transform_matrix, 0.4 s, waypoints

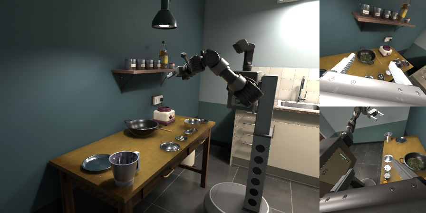R 418 -70 580, -27 83 -49, 95 30 -2, 110. L 359 553 533, 79 -50 -35, -54 -84 -1, 99. Camera -173 1601 612, 51 -83 -22, -85 -53 2
right matrix: -0.130 0.955 -0.268 0.418 0.474 0.297 0.829 -0.070 0.871 -0.020 -0.491 0.580; gripper: 0.110
left matrix: 0.293 -0.539 0.790 0.359 -0.193 -0.842 -0.503 0.553 0.936 -0.005 -0.351 0.533; gripper: 0.099

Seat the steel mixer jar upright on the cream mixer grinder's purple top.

right matrix: -0.129 0.955 -0.268 0.418 0.474 0.297 0.829 -0.070 0.871 -0.020 -0.491 0.580
left matrix: 0.410 -0.199 0.890 0.402 -0.027 -0.978 -0.206 0.622 0.912 0.061 -0.406 0.475; gripper: 0.093
